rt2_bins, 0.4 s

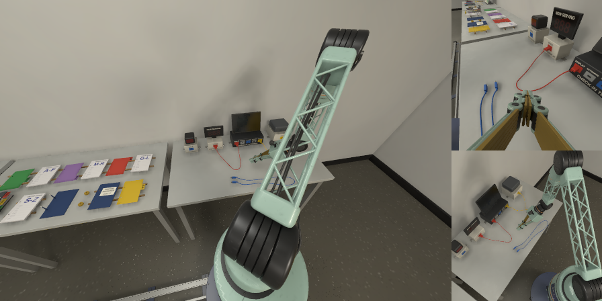R 306 -579 104, 69 23 -69, 23 -97 -10, 0. Base. Camera 28 143 911, 42 -59 -69, -81 -59 0

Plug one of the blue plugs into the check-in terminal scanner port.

0 154 208 119 137 130 183 255 128 128 128
